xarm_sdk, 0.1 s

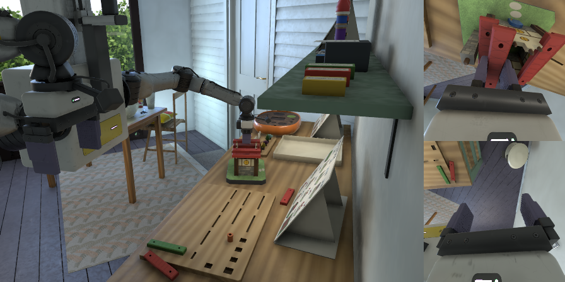R 312 -413 501, 0 0 -100, 0 -100 0, 94. L 413 653 161, 0 0 -100, 17 -99 0, 27. Base. Camera 664 -821 690, -26 91 -34, 96 27 -2
right.set_servo_cartesian([311.8, -413.4, 500.9, 180.0, 0.0, 0.0])
right.set_gripper_position(850)
left.set_servo_cartesian([412.6, 652.7, 160.9, 179.9, 0.2, 9.8])
left.set_gripper_position(243)
base.move(0.0, 0.0, 0.0)

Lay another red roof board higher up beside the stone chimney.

right.set_servo_cartesian([311.9, -413.4, 501.0, 180.0, 0.0, 0.0])
left.set_servo_cartesian([413.5, 652.4, 155.9, 179.9, 0.1, 9.8])
left.set_gripper_position(0)
base.move(-0.1, -0.1, 0.0)
